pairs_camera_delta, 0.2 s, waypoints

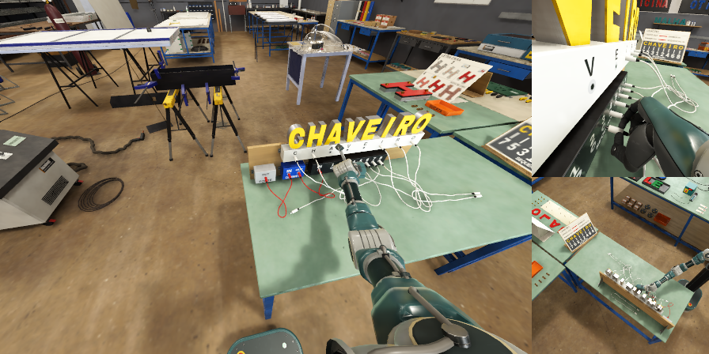R 416 -31 887, 4 18 98, 97 -24 0, 1, tips 18 34 106, 19 56 108, 6 44 65, -10 42 58, -21 41 52. Base. Head -11 46. Camera 666, 0 -69 -72

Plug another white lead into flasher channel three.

position x=+0 y=-3 z=+4 grip=-1 thumb thumb_x=+0 thumb_y=+5 thumb_z=-2 index index_x=+1 index_y=-5 index_z=-3 middle middle_x=+0 middle_y=+0 middle_z=+0 ring ring_x=+0 ring_y=+1 ring_z=-1 little little_x=+0 little_y=+0 little_z=+0 | base forward=+0 left=+0 turn_left=+0.0 | head pan=+0.1 tilt=+0.0
